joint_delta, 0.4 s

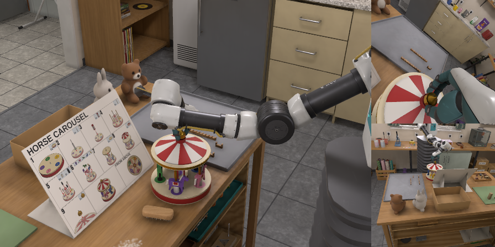R joints 50 -9 47 -41 -111 106, 568 -252 1011, 0 0 -100, -32 -95 0, 20, tips 13 29 124, 25 63 125, 6 65 125, -10 43 56, -22 42 51. Torso joints 455. Base. Camera 305 999 1860, 16 -83 -54, -98 -19 0

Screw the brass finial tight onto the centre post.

R502501499502494505487t502504499i500499500m500498500r500500500l501499500
